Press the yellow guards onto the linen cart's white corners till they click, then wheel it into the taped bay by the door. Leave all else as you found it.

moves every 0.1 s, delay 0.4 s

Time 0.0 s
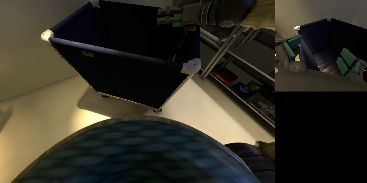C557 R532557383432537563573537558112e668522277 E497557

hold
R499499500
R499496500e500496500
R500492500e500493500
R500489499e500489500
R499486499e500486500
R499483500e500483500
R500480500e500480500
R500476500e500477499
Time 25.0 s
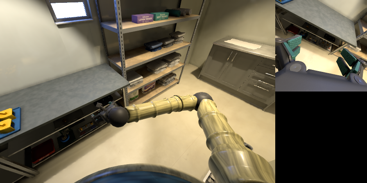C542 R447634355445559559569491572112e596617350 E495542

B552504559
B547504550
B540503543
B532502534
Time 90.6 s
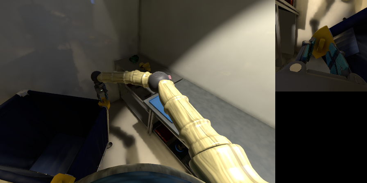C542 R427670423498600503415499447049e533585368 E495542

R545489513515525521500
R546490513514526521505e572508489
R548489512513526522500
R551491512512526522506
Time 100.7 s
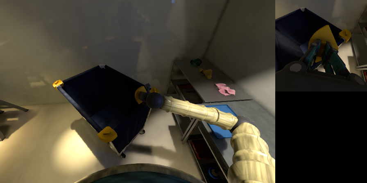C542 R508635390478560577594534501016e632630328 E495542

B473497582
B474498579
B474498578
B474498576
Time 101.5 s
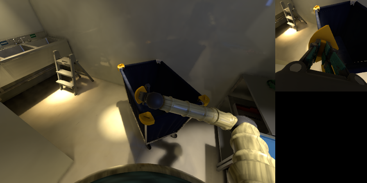C542 R508635390478560577594534501016e636630325 E495542

B480498558
B482498554
R501499499 B484498549
B486498542
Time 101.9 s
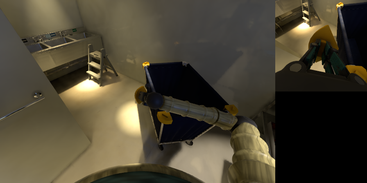C542 R508635390478559577594534501016e636630325 E495542

B487499537
B489499531
B492499527
B494499520
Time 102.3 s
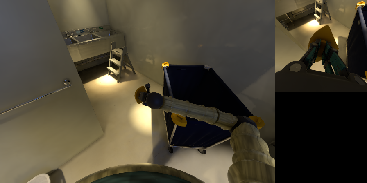C542 R509635390478559577594534501016e636630325 E495542

R501500501 B496499514
B498499508
hold
hold
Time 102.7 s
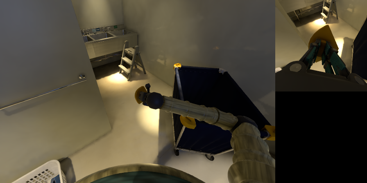C542 R509635390478559577594534501016e636630325 E495542

B500500500
B501500500
B504500500
B507500500
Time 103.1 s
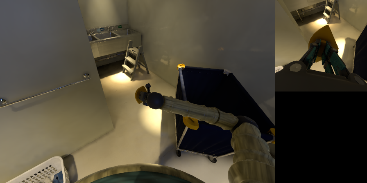C542 R509635390478559577594534501016e636630325 E495542

B510500501
B513500501
B517500502
B521500501
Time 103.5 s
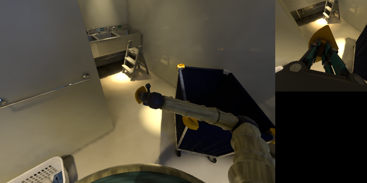C542 R509635390478559577594534501016e636630325 E495542

B523500502
B526500502
B530500502
B533501502
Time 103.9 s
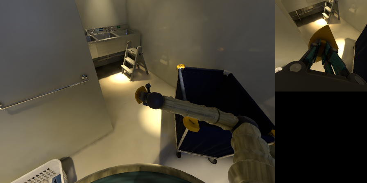C542 R509635390478559577594534501016e636630325 E495542

B536501502
B539501499
B541501498
B544501498
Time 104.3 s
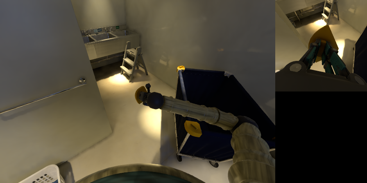C542 R509635390478559577594534501016e636630325 E495542

B546500497
B549500495
B552500496
B554500496
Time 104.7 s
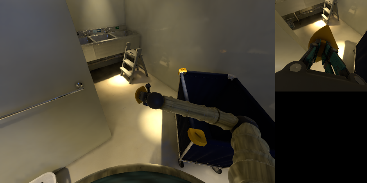C542 R509635390478559577594534501016e636630325 E495542

B556500496
B558500496
B561500495
B562500494
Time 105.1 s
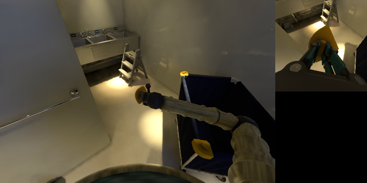C542 R509635390478559577594534501016e636630325 E495542

B563500494
B566500494
B568500494
B568500494
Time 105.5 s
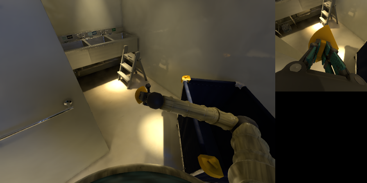C542 R509635390478559577594534501016e636630325 E495542

B569500494
B571500494
B571500494
B572500494
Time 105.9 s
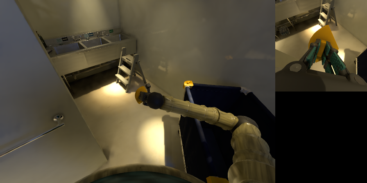C542 R509635390478559577594534501016e636630325 E495542

B573500494
B574500494
B574500494
B574500493
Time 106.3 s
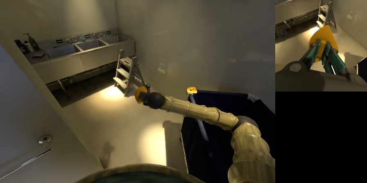C542 R509635390478560577594534501016e636630324 E495542

B573500493
B574499494
B573499494
B574500495
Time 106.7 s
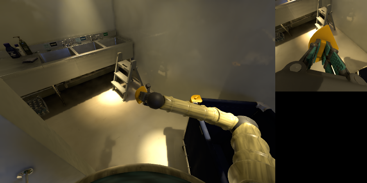C542 R509635390478560577594534501016e636630328 E495542

B573500496
B572500494
B570499494
B570499494
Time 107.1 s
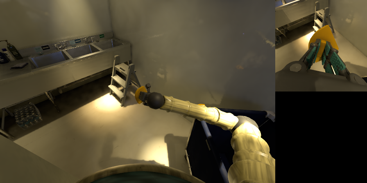C542 R509635390478559577594534501016e636630324 E495542

B568500496
B568500496
B567500494
B564499494
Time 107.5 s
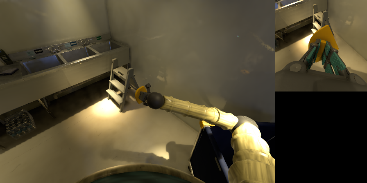C542 R509635390478559577594534501016e636630325 E495542

B562499495
B560500497
B559500497
B557500495
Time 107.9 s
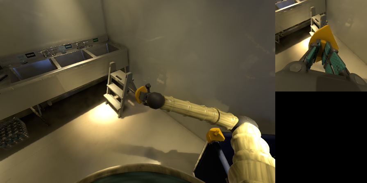C542 R509635390478560577594534501016e637630324 E495542

B554500495
B553500496
B550500496
B547500496
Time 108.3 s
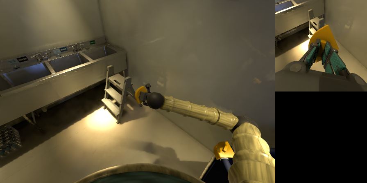C542 R509635390478560577594534501016e636630324 E495542

B545500496
B543500496
B539500497
B536500497
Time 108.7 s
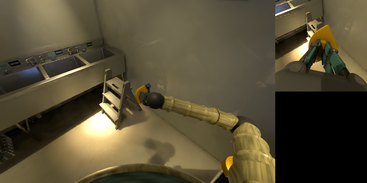C542 R509635390478560577594534501016e636630324 E495542

B534500497
B531500497
B527500498
B524500498
